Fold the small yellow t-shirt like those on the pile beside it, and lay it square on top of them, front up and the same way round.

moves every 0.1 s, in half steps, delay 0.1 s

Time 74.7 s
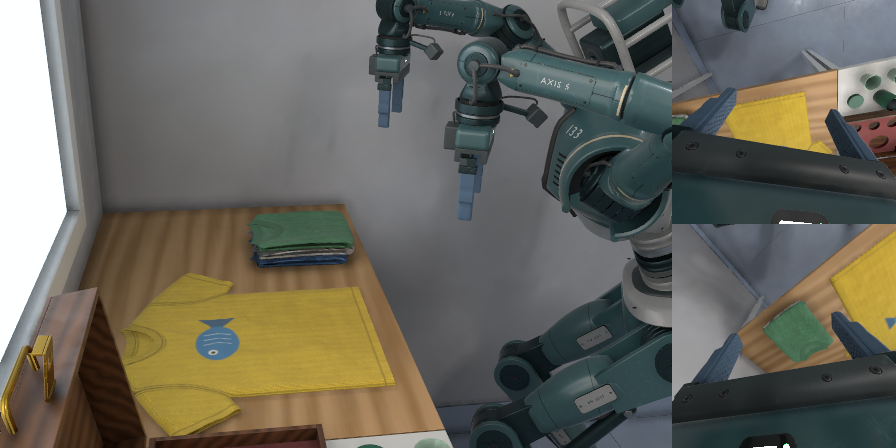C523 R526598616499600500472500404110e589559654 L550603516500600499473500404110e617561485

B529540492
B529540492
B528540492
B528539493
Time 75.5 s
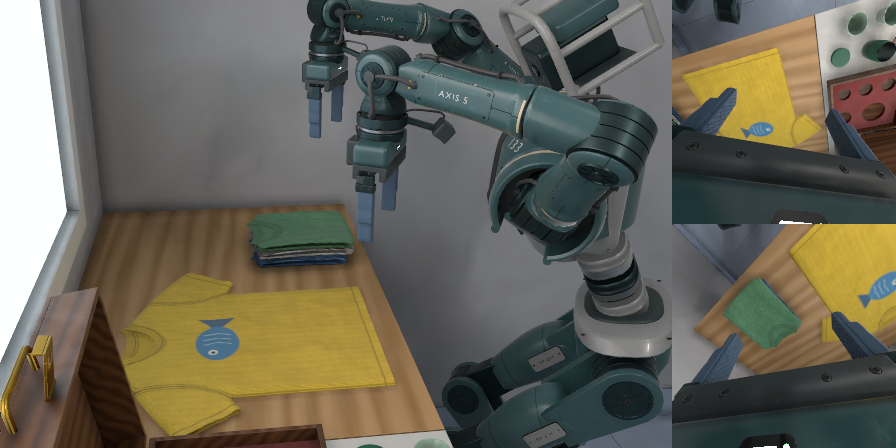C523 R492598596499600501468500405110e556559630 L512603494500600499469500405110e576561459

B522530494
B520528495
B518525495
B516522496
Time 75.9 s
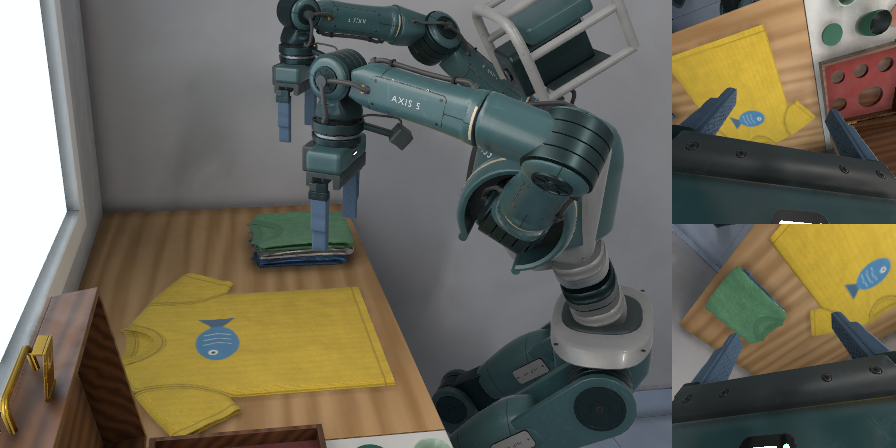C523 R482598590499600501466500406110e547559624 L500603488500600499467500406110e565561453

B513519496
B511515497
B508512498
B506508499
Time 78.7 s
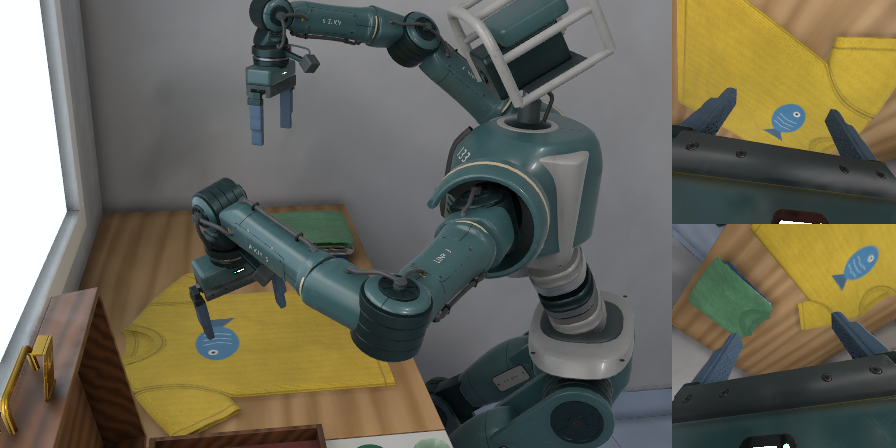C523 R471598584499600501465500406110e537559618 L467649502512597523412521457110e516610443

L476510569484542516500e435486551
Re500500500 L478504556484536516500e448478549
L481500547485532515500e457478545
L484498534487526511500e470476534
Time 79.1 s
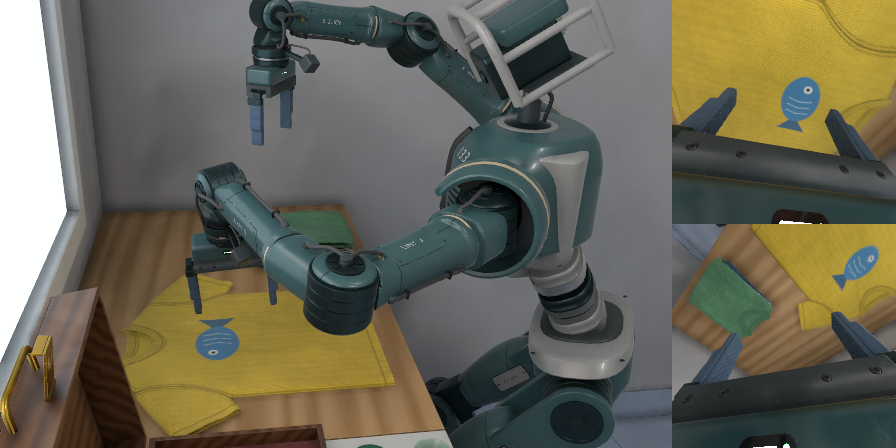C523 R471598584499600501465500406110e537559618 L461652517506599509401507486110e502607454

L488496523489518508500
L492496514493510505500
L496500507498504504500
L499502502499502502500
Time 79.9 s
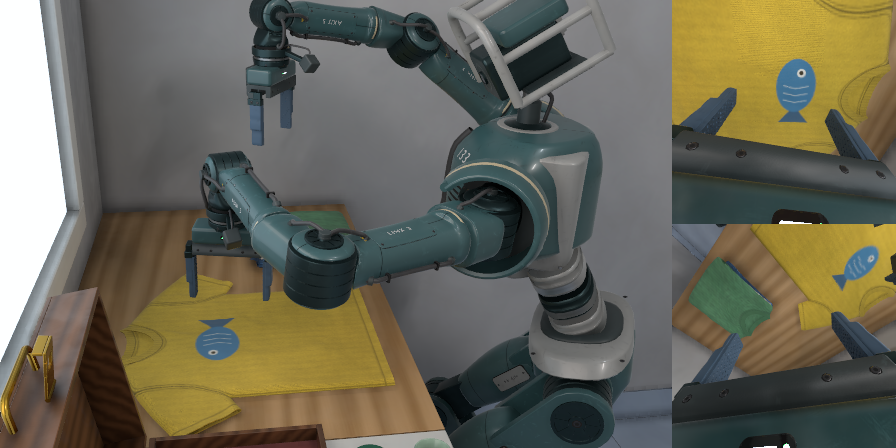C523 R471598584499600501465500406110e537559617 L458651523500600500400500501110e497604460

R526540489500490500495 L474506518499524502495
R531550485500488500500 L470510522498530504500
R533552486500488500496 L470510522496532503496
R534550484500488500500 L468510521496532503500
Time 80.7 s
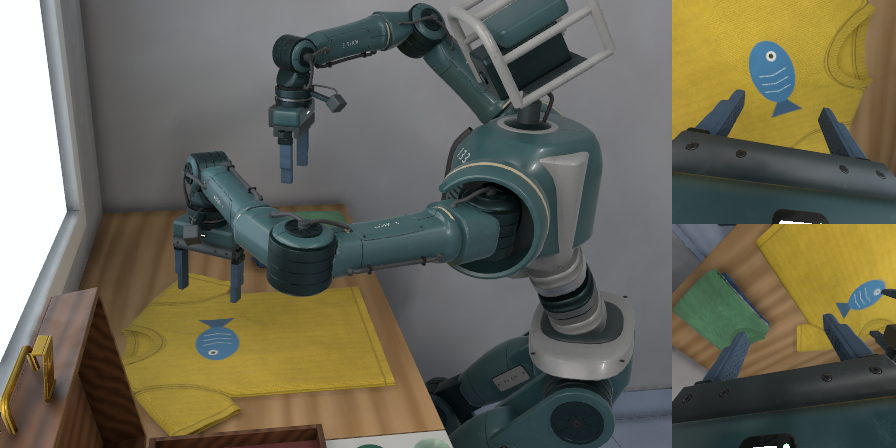C523 R483616579499600500479500402091e541556627 L447654530497600497408498538091e490604470

R534552484500488500495 L467506523498532504495e486496529
R531550485500490500500e497506505 L470508522496530503500e485502531
R533550486501488498495e495504504 L469508524496532503495
R533548486498488499500e494500503 L469508524498532504500
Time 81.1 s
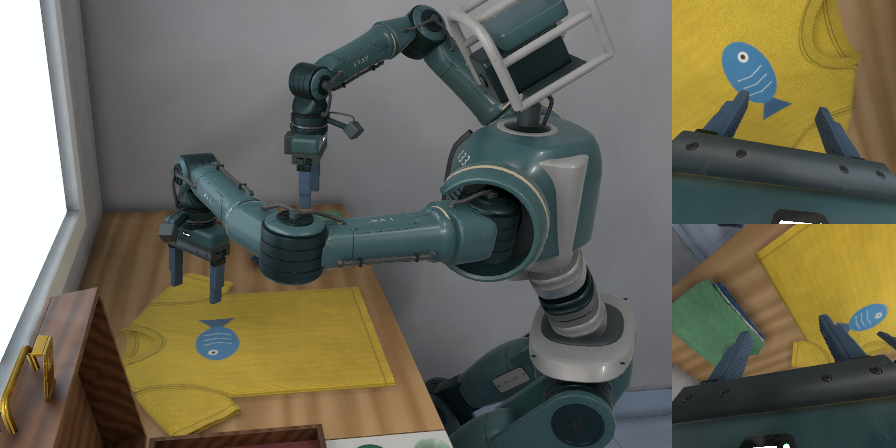C523 R490627576499600501487500401082e541557628 L440656535495600496419498558082e487604477

R534554484498488499495 L468512521498530504495
R531552485500488500500 L469510519498530504500
R533552486500488500496 L468510521498532504496
R533550486500488500500 L468508521498532504500
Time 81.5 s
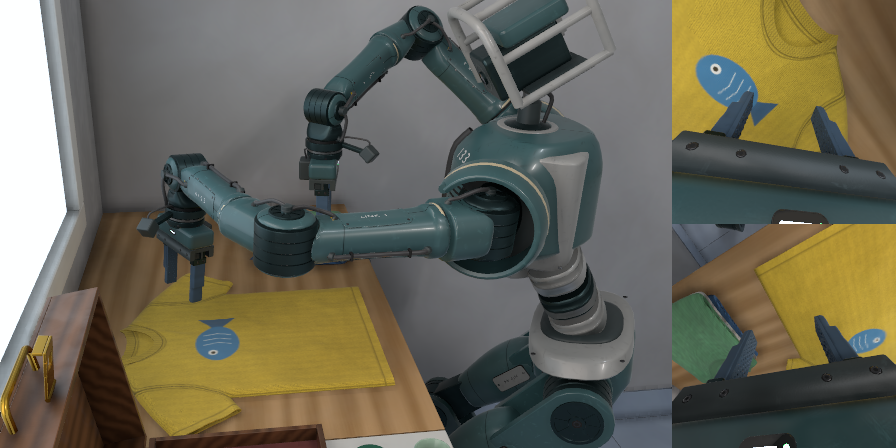C523 R496638573500600500496500400072e540558629 L434658539492600496434498575072e484605483

R533552486500488500495 L468508521496532503495
R533552486501490498500e490508485 L470508522496530503500
R534552484501488498495e490506481 L469510524498532504495
R534550484500488500500 L467510523498532504500
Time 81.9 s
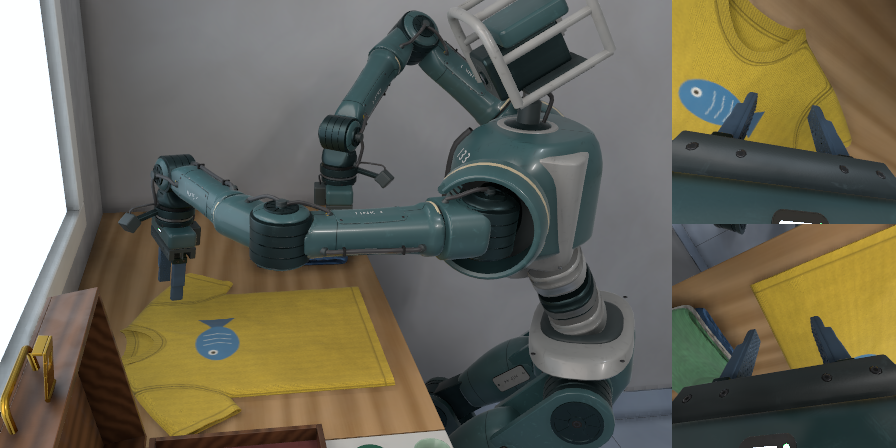C523 R503648570500600500504500400063e538560627 L427660543490599496453498588063e482605490

R533552486500488500496 L468510521496532503496
R533550486500488500500 L470510522496532503500
R531548485500488500500 L471508520498530504500
R519530490 L482506513499518502500
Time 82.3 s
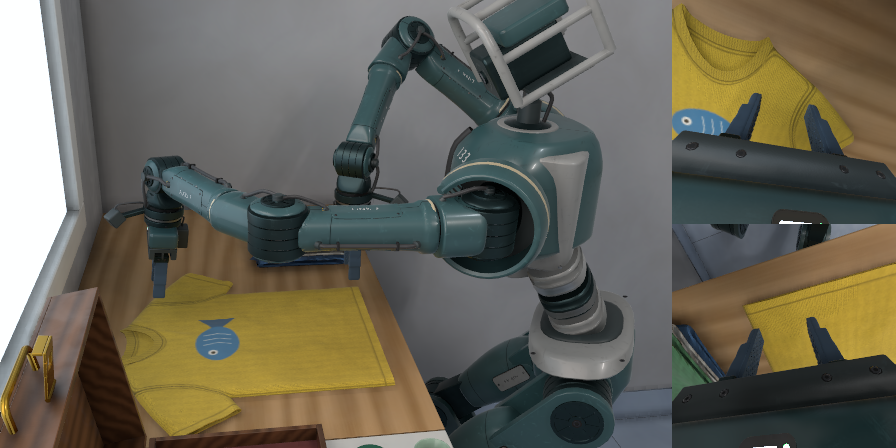C523 R510659567500600500513500401054e535562623 L420662548488599497476500597054e481606498

L493502505
hold
hold
hold
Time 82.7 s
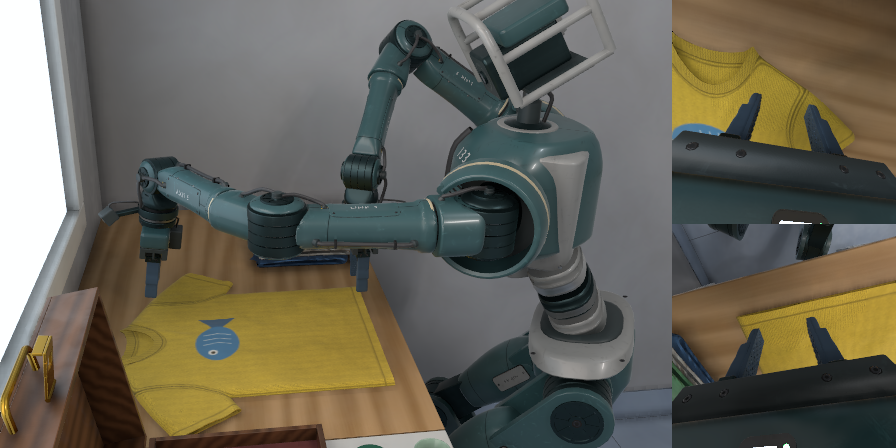C523 R513663565500600500516501401054e534563621 L418663550487599498484500599054e480607501

R500500500
R500504500 L499504497
R500508500 L500508496
R498510499 L498512495
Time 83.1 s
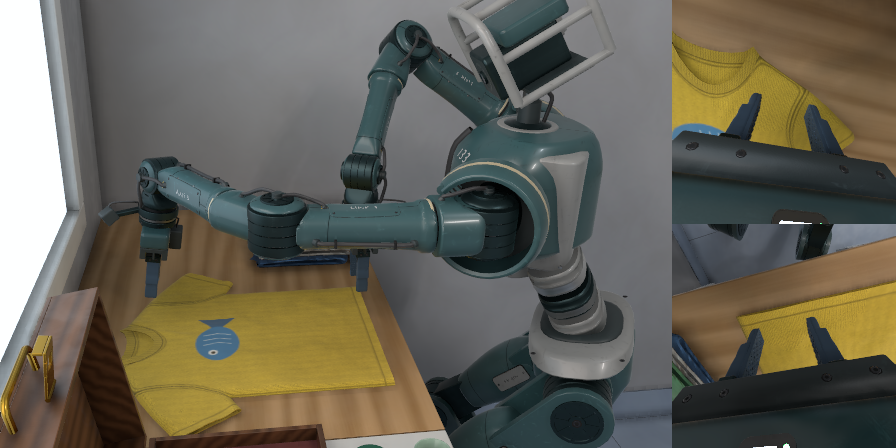C523 R512663565500600500516500401054e534563621 L418663549487599498483500599054e480607501

R498510499 L498512495
R501508498498500499500 L500510496
R501508498 L501510494
R500508500 L500510496
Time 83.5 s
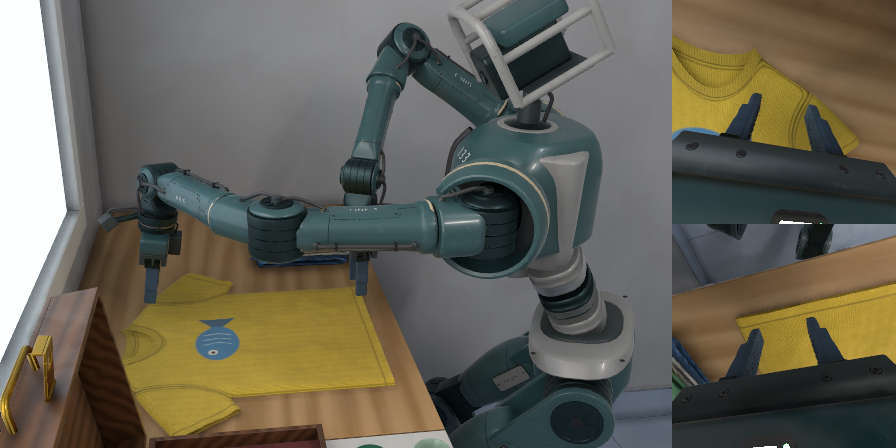C523 R512665565500600500516500401054e533564620 L418665548487599498483500599054e480608500

R498510499 L498512495
R499510497 L498510495
R501510498 L500510496
R500510500 L500512496
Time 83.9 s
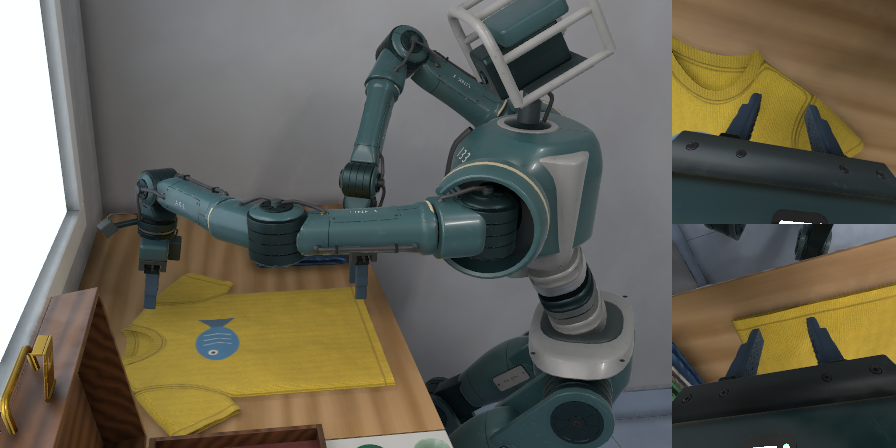C523 R512667565500600500516500401054e532566620 L418668547487599498483500599054e481609499

R500508500 L500512496
R498508499 L499510493
R498508499 L499510493501500503500
R498510499 L500510496
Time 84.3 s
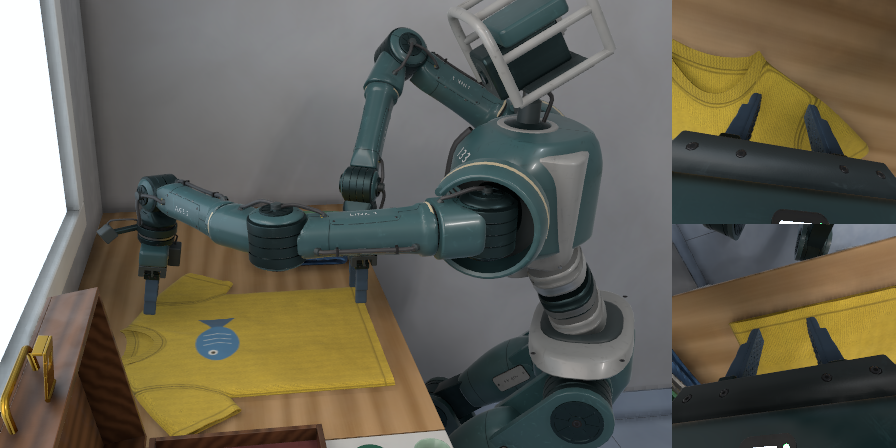C523 R512669565500600500516500401054e532567619 L418670546487599498483500599054e481611498

R501510498e493514505 L499510497500500500500
R501508498e492516510 L500510500
R500508500 L500510500
R500508500 L500510500e499496502
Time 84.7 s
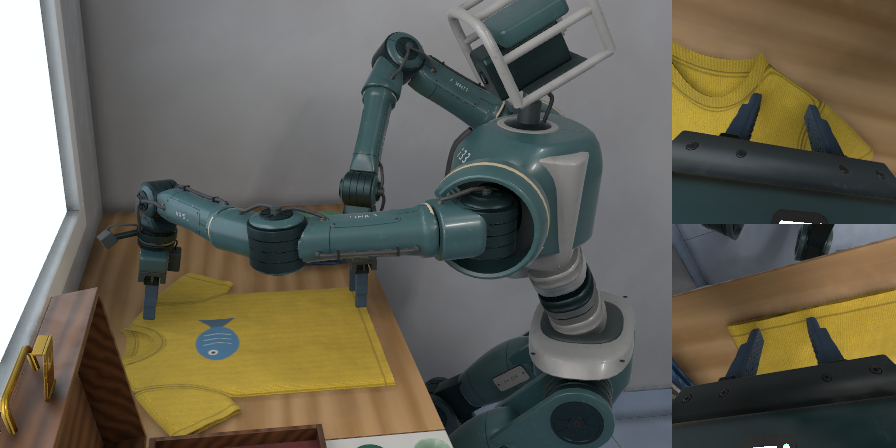C523 R512671564500600500516500401054e530569620 L418672545486599498483500599054e481612497

R500510500 L500510500
R500510500 L499508502
hold
hold
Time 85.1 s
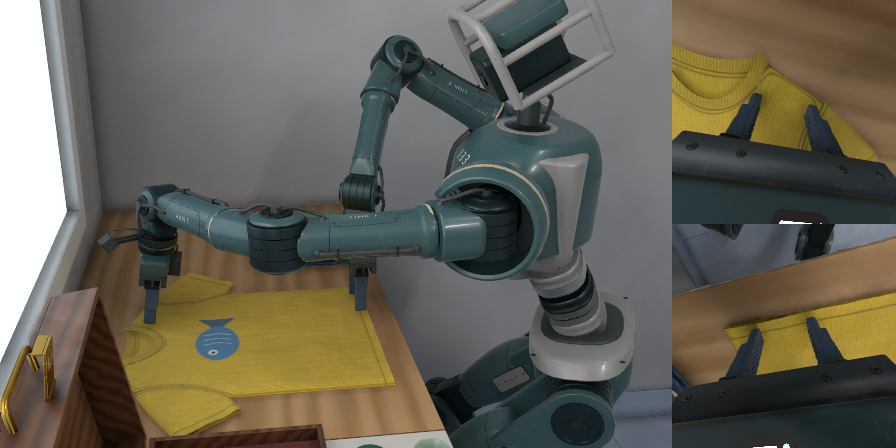C523 R512673564500600500516500401054e530570620 L418674545486599498483500599054e481611498

hold
hold
R500502500 L501502498
R500504500 L500506500
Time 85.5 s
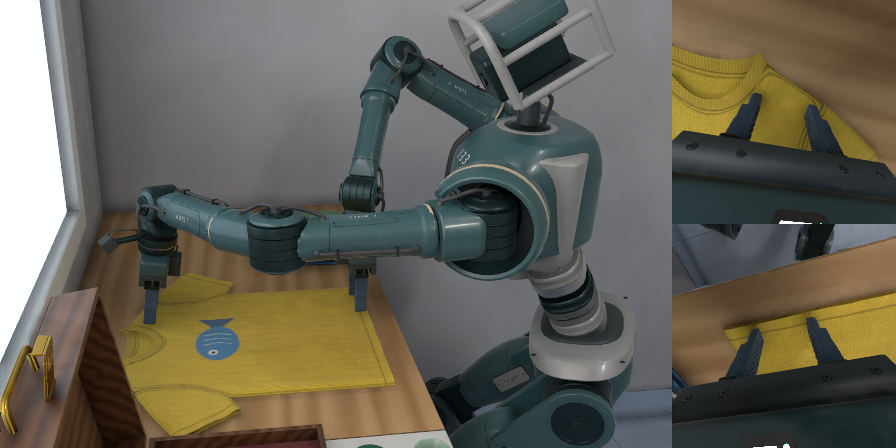C523 R512673564500600500516500401054e530570620 L417674545486599498483500599054e481612498

R500506500 L500508500
R500506500 L500508500
R500506500 L498506499
R500506500 L498508499
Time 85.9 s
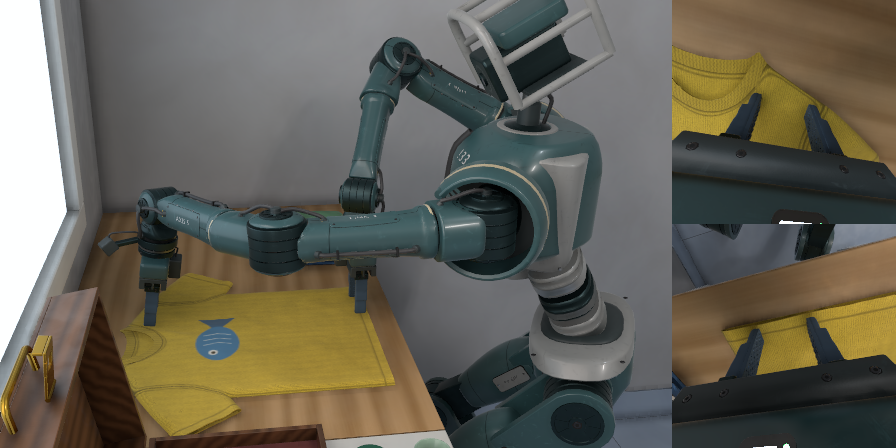C523 R512674564500600500516500401054e530571619 L417675545486599498483500599054e481612498

R500506500 L500508500
R500506500 L500508500
R500506500
R500506500
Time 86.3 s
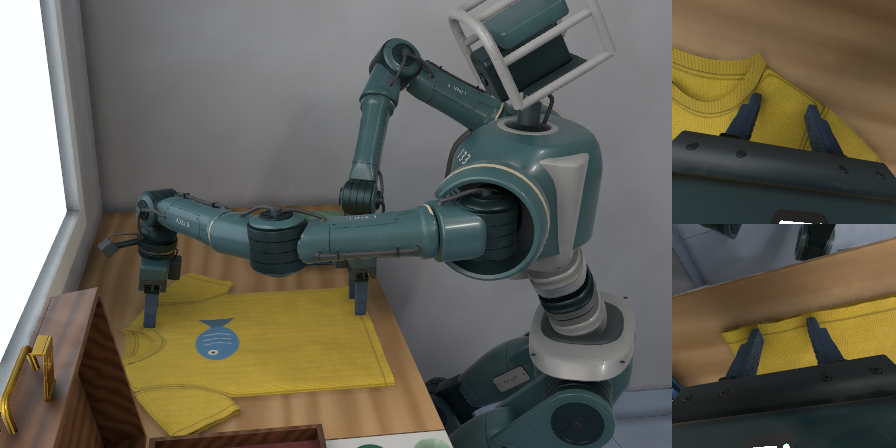C523 R512675564500600500516500401054e529572619 L417676545486599498483500599054e481613498

R500508500
hold
hold
R500506500
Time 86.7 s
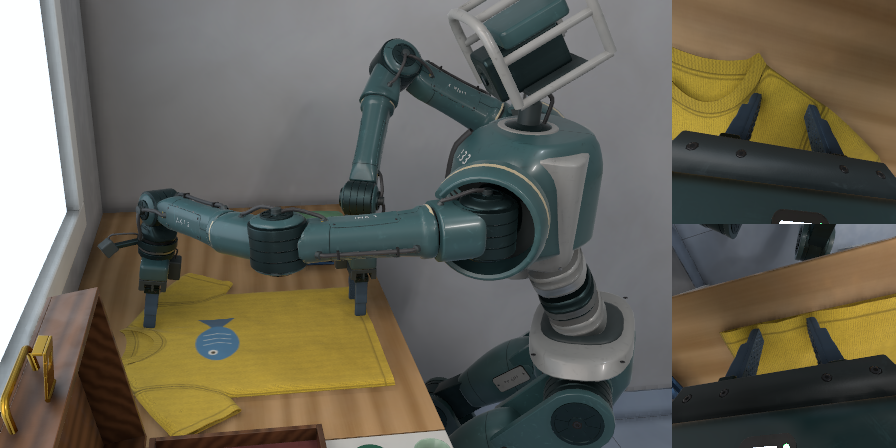C523 R512675564500600500516500401054e529572619 L417676545486599497483500599054e481613498

L500510500
L500510500498500499500
hold
L498508499
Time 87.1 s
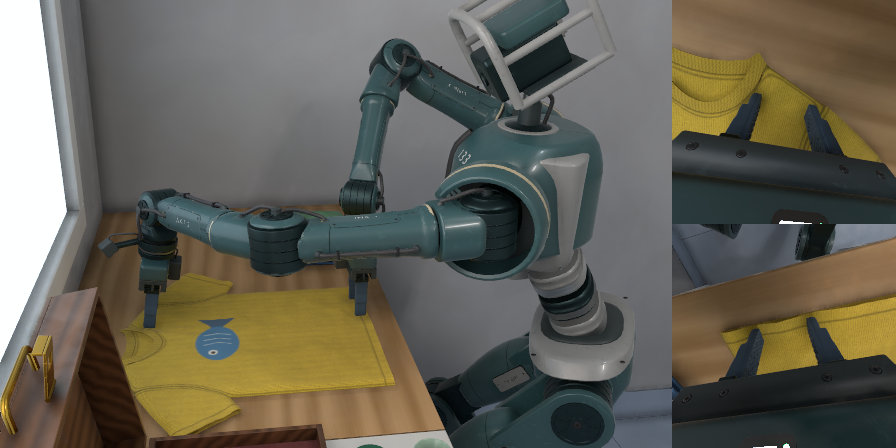C523 R512675564500600500516500401054e529572619 L417676545486599496483501599054e481613499

hold
R500506500500500500495 L500508500502500501495
hold
L500510500
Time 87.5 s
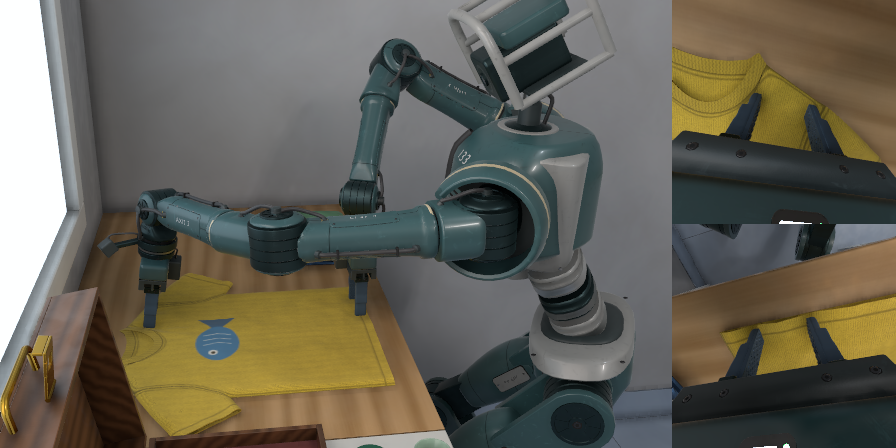C523 R512675564500600500516500401054e529572619 L417676545486599497483501599052e481613499

hold
R499506502500500500494 L500510500501500498494
hold
hold
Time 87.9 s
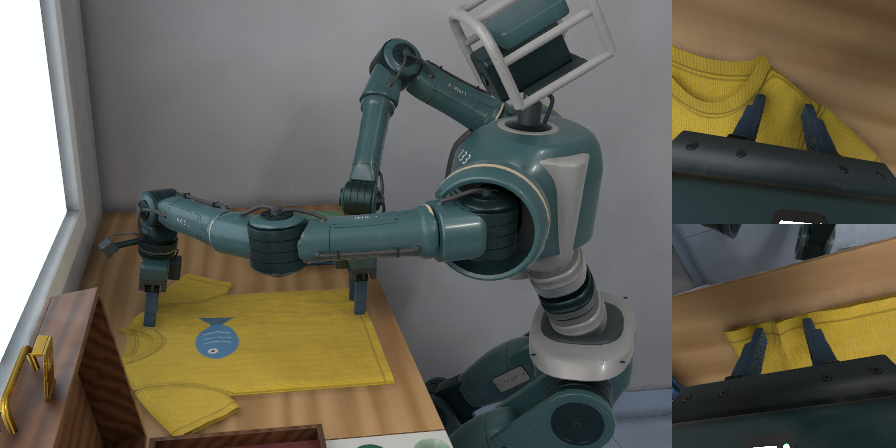C523 R512675564500600500516500401044e529572619 L417676545486599497483501599044e481613499

hold
R500506500500500500495 L500508500500500500495
hold
L500510500
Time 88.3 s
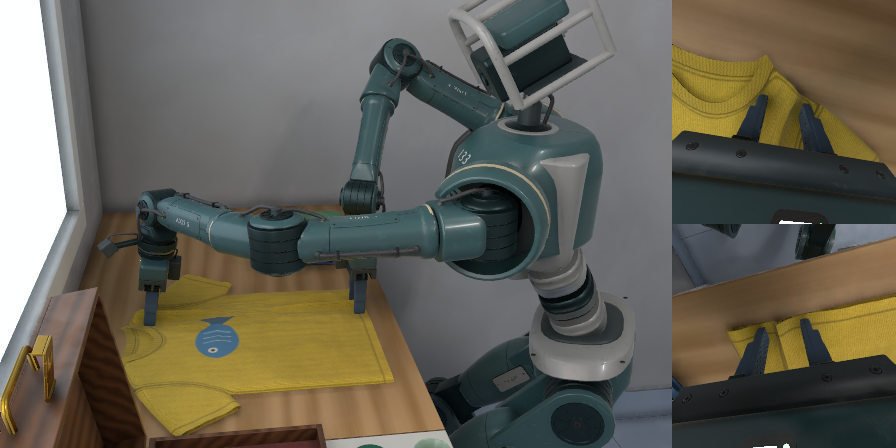C523 R512675564500600500516500401039e529572619 L417676545486599497483501599039e481613499

hold
R500506500499500497495 L500510500500500500495
hold
R499506502500500500500
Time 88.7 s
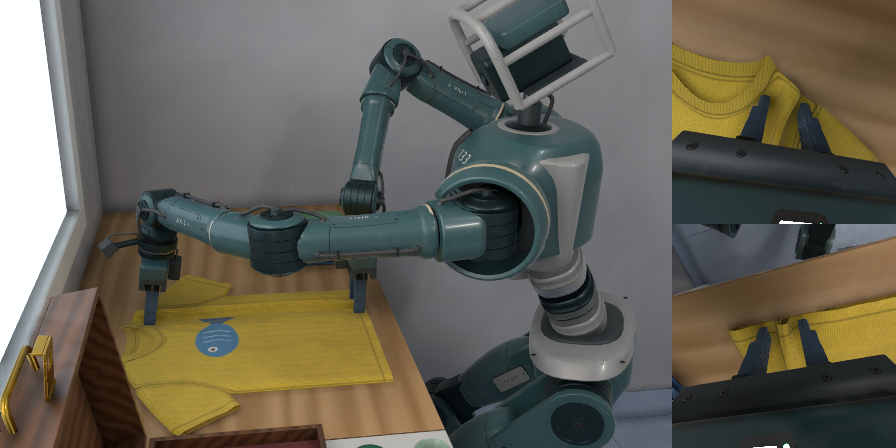C523 R512675564500600500516500401034e529572619 L417676545486599497483501599034e481613499

hold
R500506500500500500495 L500508500501502498495
hold
L500510500
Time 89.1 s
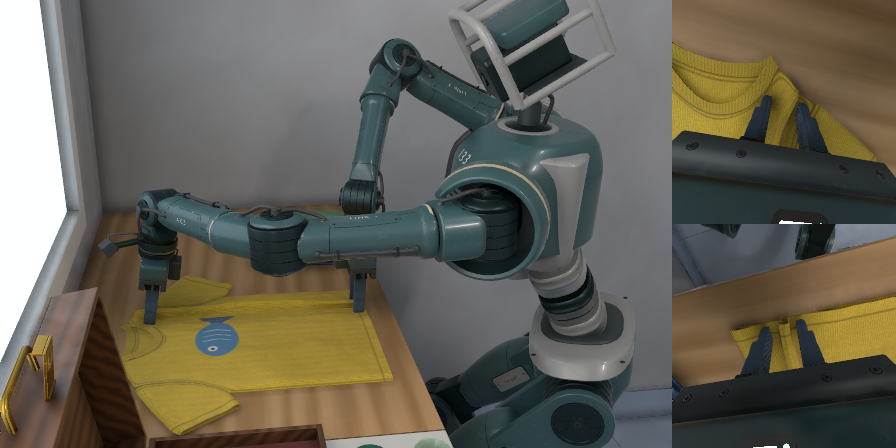C523 R512675564500600500516500401030e529572619 L417676545486599497483501599030e481613499

hold
R502506501500500500495 L500510500500500500495
hold
hold
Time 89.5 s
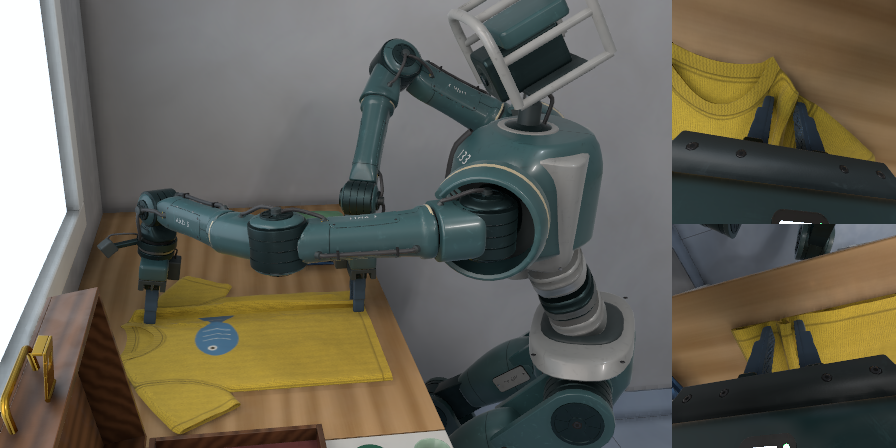C523 R512675564500600500516500401025e529572619 L417676545486599497484501599025e481613499

R500508500
R500508500501498498495 L500510500500500500495
hold
R502506501
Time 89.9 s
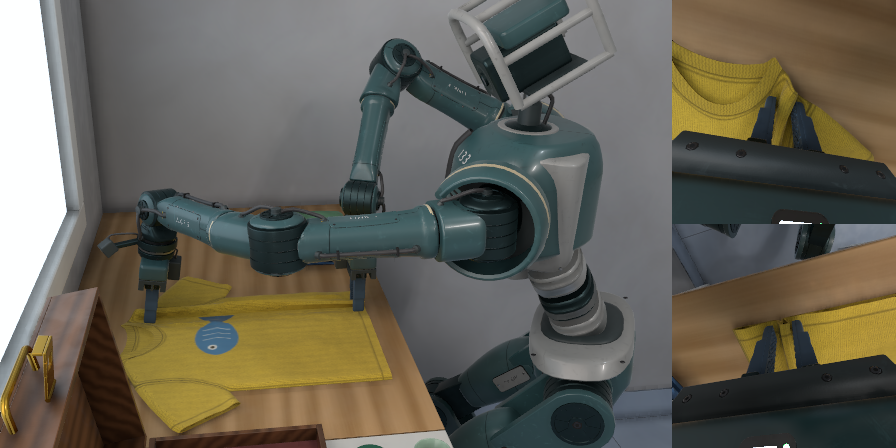C523 R512675564500600500516500401020e529572619 L417676545486599497484501599020e481613499

hold
R502506501500500500494 L500510500501500498494
hold
hold
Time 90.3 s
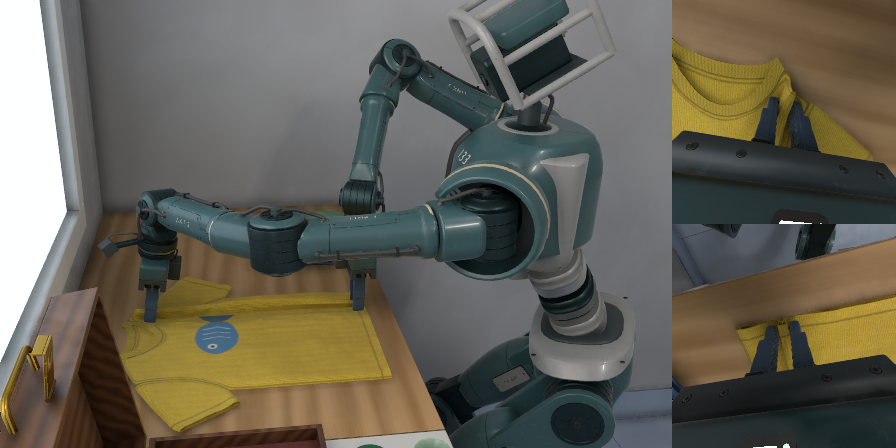C523 R512675564500600500517500401015e529572619 L417676545486599497483500599015e481613499

hold
R499508502501500498495 L500508500500500500496
hold
R502506501 L500510500500500500497
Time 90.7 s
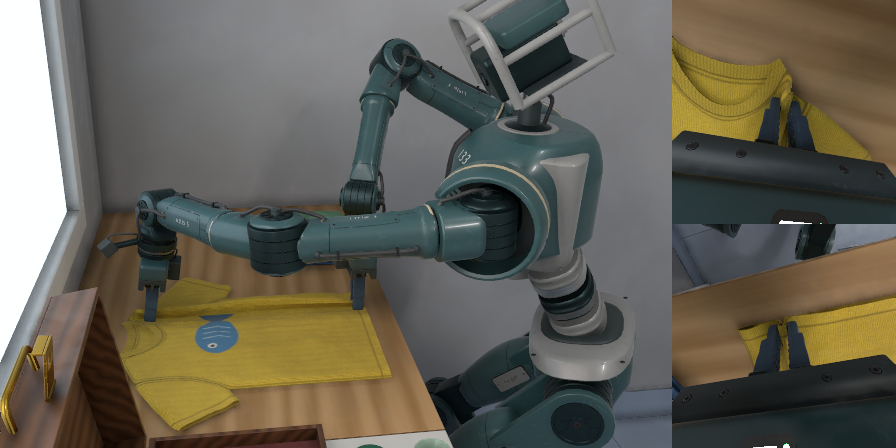C523 R512675564500600500517500401011e529572619 L417676545486599497483500599011e481613499

R502506501500500500500
R501506503500500500497 L501510498498500499497
hold
L499510497500500500503
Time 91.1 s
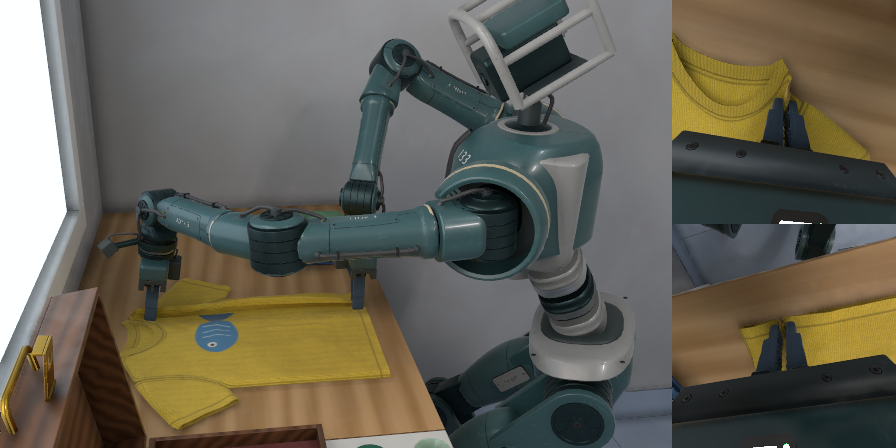C523 R512675564500600500517500401006e529572619 L417676545486599497483500599004e481613499

R500500500 L500502500
hold
hold
R500502500 L500502500
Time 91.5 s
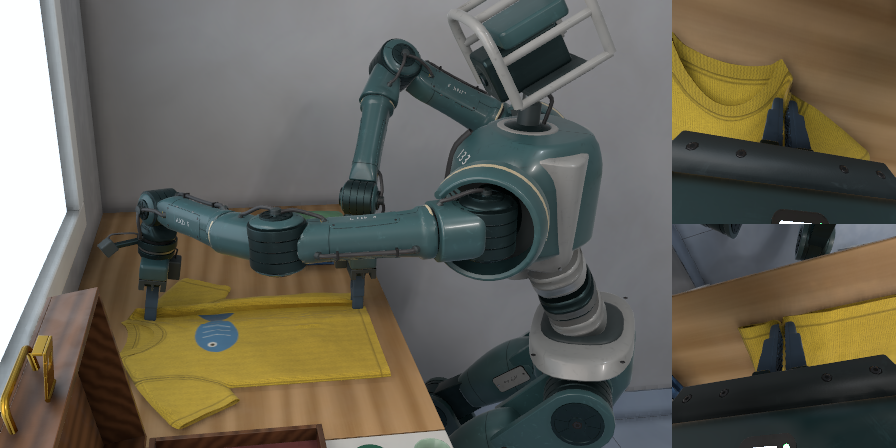C523 R512675564500600500517500401006e529572619 L417676545486599497483500599005e481613499

hold
hold
hold
hold
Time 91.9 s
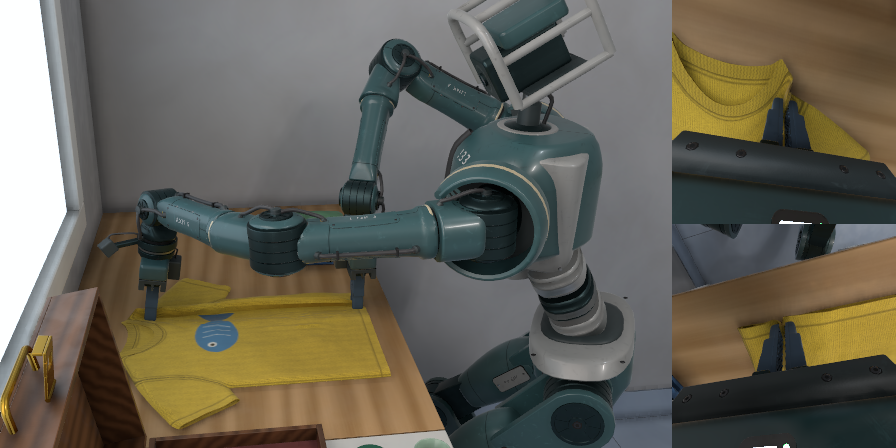C523 R512675564500600500517500401006e529572619 L417676545486599497483500599005e481613499

hold
hold
hold
hold
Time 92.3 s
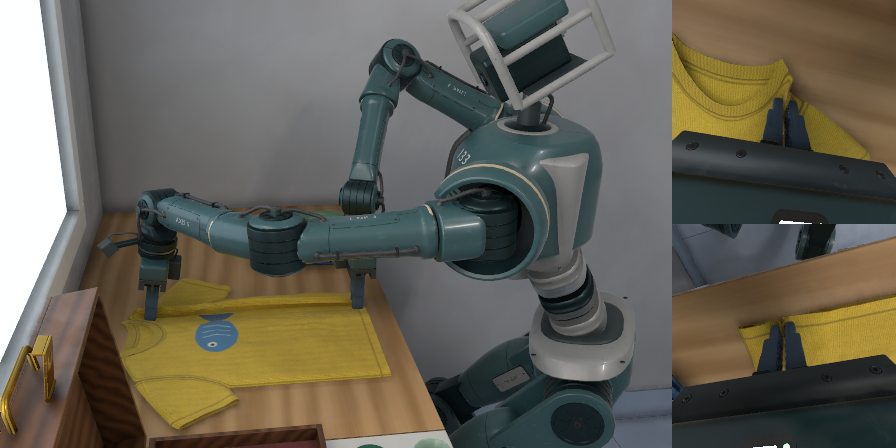C523 R512675564500600500517500401006e529572619 L417676545486599497483500599005e481613499

hold
hold
hold
hold
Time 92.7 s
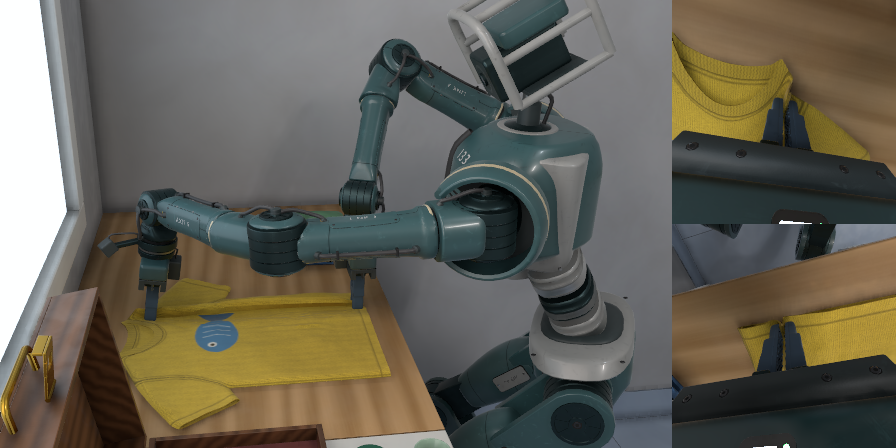C523 R512675564500600500517500401006e529572619 L417676545486599497483500599005e481613499

hold
hold
hold
hold
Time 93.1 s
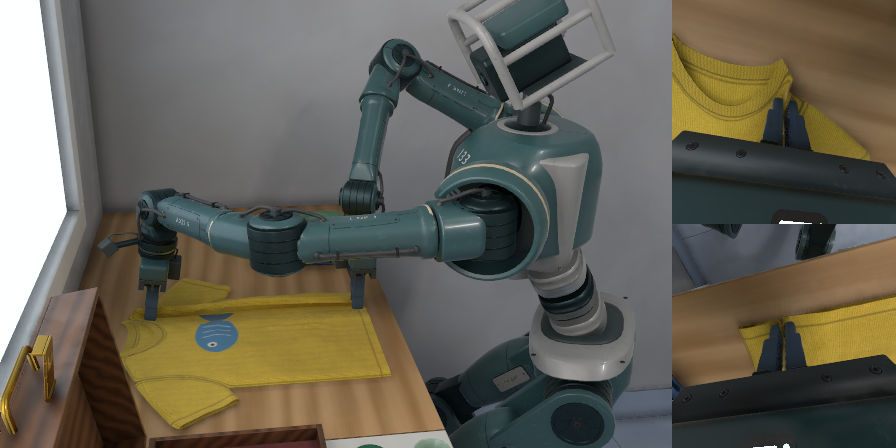C523 R512675564500600500517500401006e529572619 L417676545486599497483500599005e481613499

hold
hold
hold
hold
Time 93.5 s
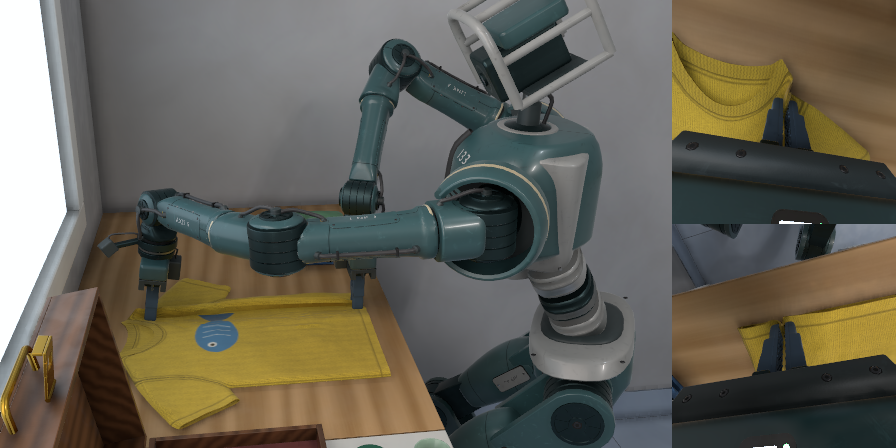C523 R512675564500600500517500401006e529572619 L417676545486599497483500599005e481613499

hold
hold
hold
hold
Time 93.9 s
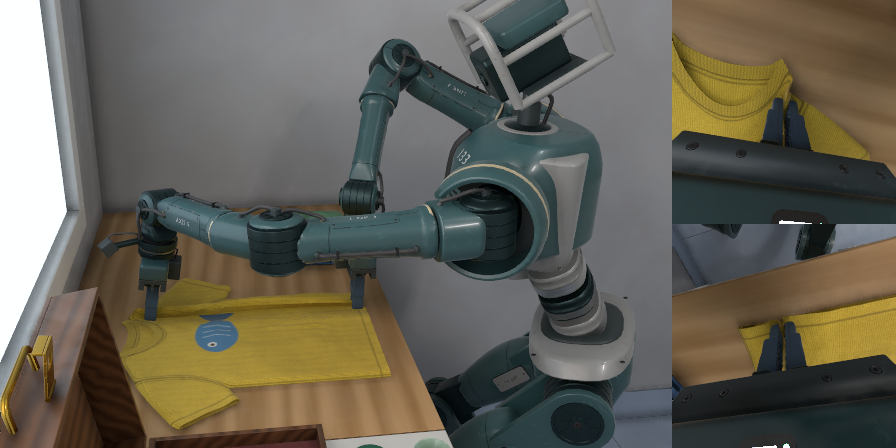C523 R512675564500600500517500401006e529572619 L417676545486599497483500599005e481613499

hold
hold
hold
hold
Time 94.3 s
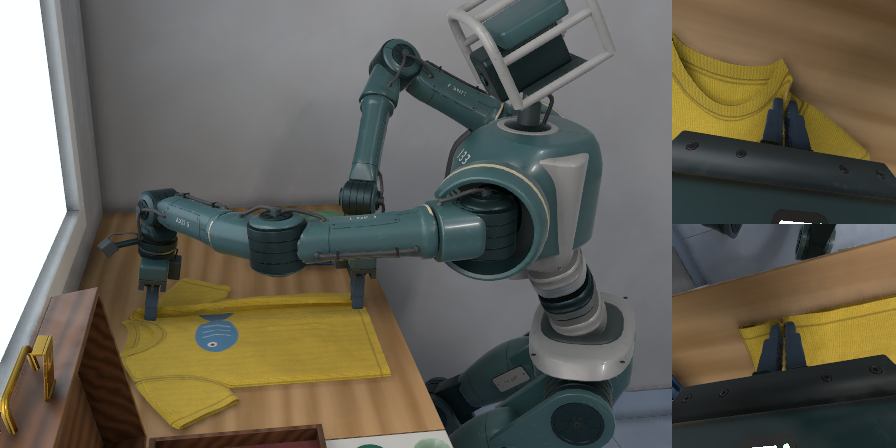C523 R512675564500600500517500401006e529572619 L417676545486599497483500599005e481613499

hold
hold
hold
hold
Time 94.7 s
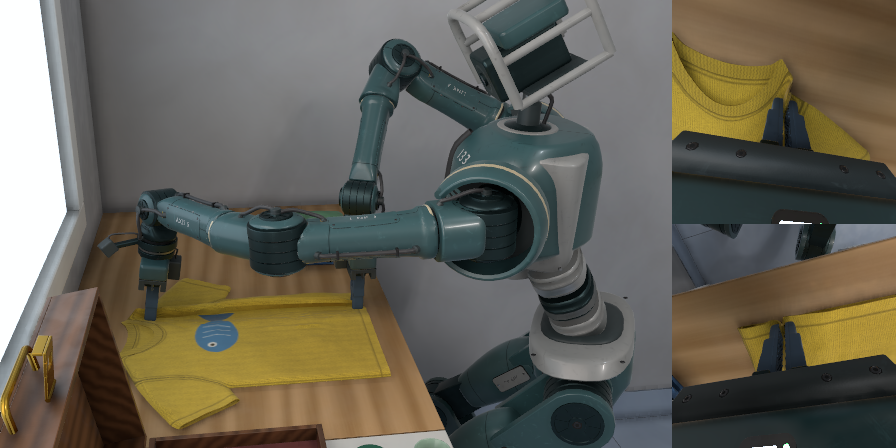C523 R512675564500600500517500401006e529572619 L417676545486599497483500599005e481613499

hold
hold
hold
hold
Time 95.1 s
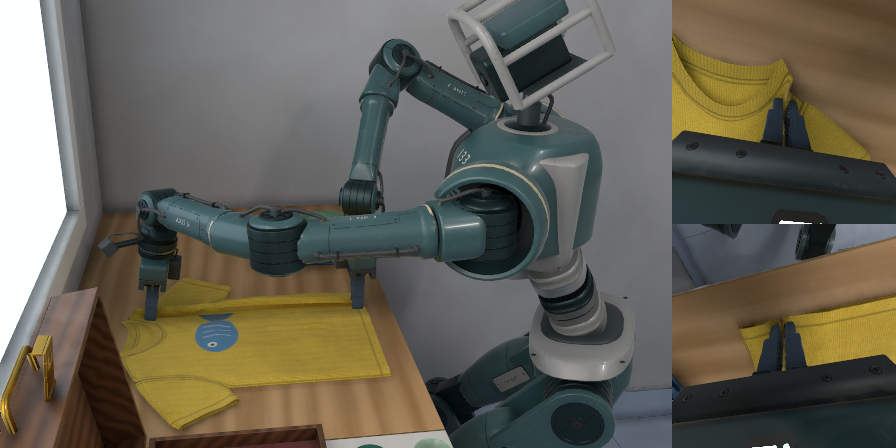C523 R512675564500600500517500401006e529572619 L417676545486599497483500599005e481613499

hold
hold
hold
hold
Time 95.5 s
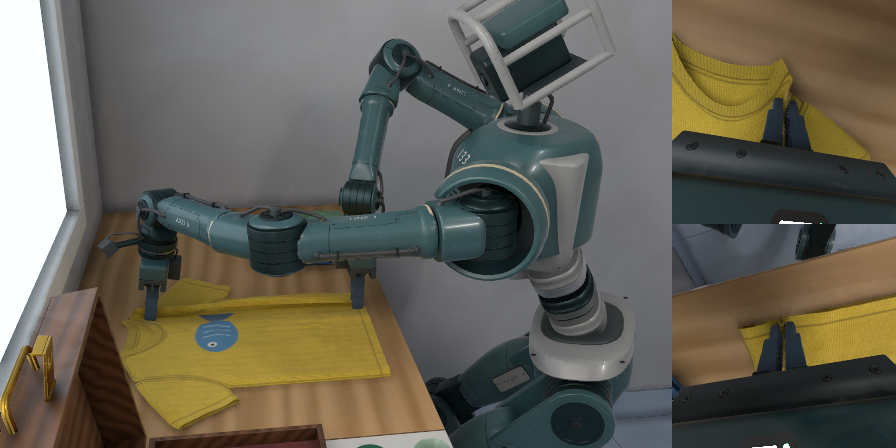C523 R512675564500600500517500401006e529572619 L417676545486599497483500599005e481613499

hold
hold
hold
hold
